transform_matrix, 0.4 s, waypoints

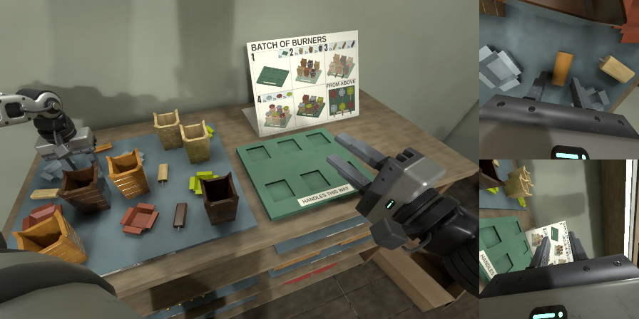R 426 7 1094, 55 83 0, 0 0 100, 36. L 296 608 883, 0 0 -100, -74 68 0, 46. Base. Head 26 45. Camera 113 36 1340, 63 32 -71, 45 -90 0
right matrix: -0.835 0.002 0.551 0.426 0.551 -0.001 0.835 0.007 0.002 1.000 -0.001 1.094; gripper: 0.036
left matrix: -0.677 -0.736 -0.002 0.296 -0.736 0.677 -0.001 0.608 0.002 0.001 -1.000 0.883; gripper: 0.046
base: 0.000 0.000 0.000
head: 0.462 0.784

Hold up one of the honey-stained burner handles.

right matrix: -0.835 0.000 0.550 0.426 0.550 0.000 0.835 0.007 0.000 1.000 0.000 1.094
left matrix: -0.685 -0.728 0.000 0.296 -0.728 0.685 0.000 0.608 0.000 0.000 -1.000 0.877
